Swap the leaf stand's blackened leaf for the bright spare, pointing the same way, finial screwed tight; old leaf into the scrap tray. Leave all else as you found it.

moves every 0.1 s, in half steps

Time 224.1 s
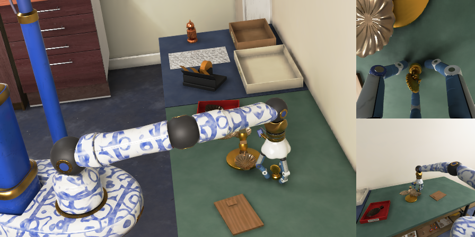C533 R551793603499600501600501493042t500473647i526515647m474515647e483717562

Rt500505500i490494500m509495500
Rt500502500i495497500m505497500
Rt500502499i497498499m502499499
Rt500508497i492495496m508496496
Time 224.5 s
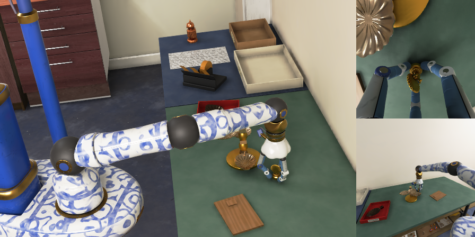C533 R551793603500600501600500493026t500480647i518511647m482510647e483716562

Rt500513494i486492492m514492492
Rt500513494i484491491m516491491
hold
hold
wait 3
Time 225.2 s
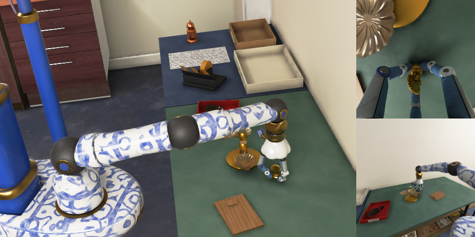C533 R551793603499600501600501493022t500482646i517510646m483510646e483717562

R500486500
R498466501
R497442504500496500500
R495422507500494500500
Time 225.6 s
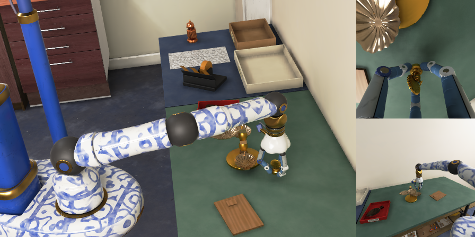C533 R551786604499600501600501494022t500482646i517510646m483510646e482713562

R487408514498488501500
R479406524498480501500
R464416543500466500500
R452434559500454500500
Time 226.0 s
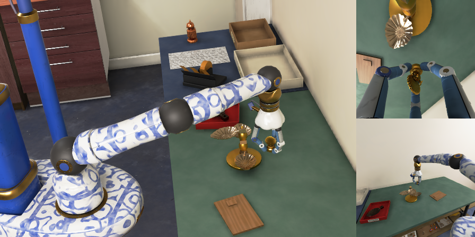C533 R546766609500600501599500510022t500482646i517510646m483510646e479703563

R443450568500446500500
R439460574500442500500
R441468569501446502500
R448472561501452502500
